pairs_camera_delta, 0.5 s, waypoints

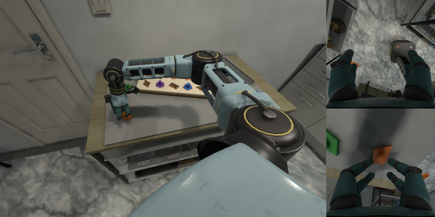R -198 23 607, -15 69 71, 54 65 -52, 29, tips 19 -23 131, 19 23 131, -19 22 131, -19 -22 131. L -533 283 154, 0 63 78, 73 -53 43, 112, tips 19 66 131, 19 -66 131, -19 -66 131, -19 66 131. Base. Head -43 51. Camera 545, 0 -63 -78

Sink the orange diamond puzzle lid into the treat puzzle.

R: position x=-1 y=+9 z=+11 rotation rx=-0.1 ry=+0.1 rz=-0.1 grip=-14 thumb thumb_x=+0 thumb_y=+6 thumb_z=+0 index index_x=+0 index_y=-8 index_z=+0 middle middle_x=+0 middle_y=-7 middle_z=+0 ring ring_x=+0 ring_y=+6 ring_z=+0 | L: position x=+0 y=+0 z=+0 rotation rx=+0.0 ry=+0.0 rz=+0.0 | base forward=+0 left=+0 turn_left=+0.0
